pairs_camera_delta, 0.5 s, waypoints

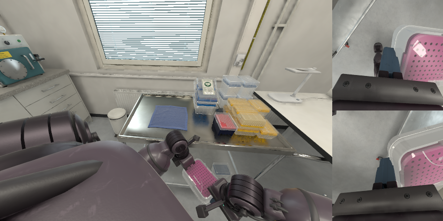R 183 332 410, -12 68 72, -49 -67 55, 0. L 97 256 522, 33 78 54, 44 37 -81, 0. Camera 1338, 0 -80 -60

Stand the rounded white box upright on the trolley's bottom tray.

R: position x=-5 y=+8 z=+16 rotation rx=+1.5 ry=-0.7 rz=+0.1 | L: position x=+2 y=+18 z=+6 rotation rx=-1.0 ry=+1.0 rz=-0.5 grip=+1
